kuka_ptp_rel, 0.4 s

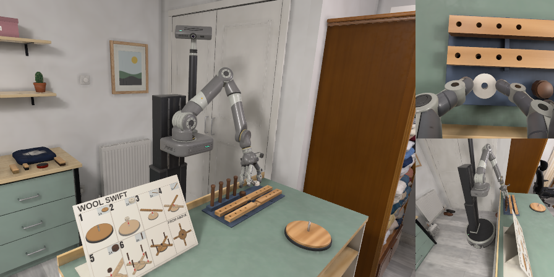R joints -87 43 -42 136 137 10 6, 420 264 72, 44 0 -90, 1 -100 0, 34, tips 0 -30 175, 30 110 169, 0 27 178, -30 108 170. Torso joints 851. Base. Camera 1265 -997 710, -69 68 -25, 70 72 4

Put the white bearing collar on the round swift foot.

PTP_REL {A1 1.73, A2 3.76, A3 -9.44, A4 -0.41, A5 0.18, A6 12.41, A7 -9.81}
GRIP(18.2)
SET_thumb({thumb_x 0.0, thumb_y 1.7, thumb_z -0.4})
SET_index({index_x 0.0, index_y -5.3, index_z 3.1})
SET_middle({middle_x 0.0, middle_y -3.3, middle_z -1.0})
SET_ring({ring_x 0.0, ring_y -3.0, ring_z 2.7})
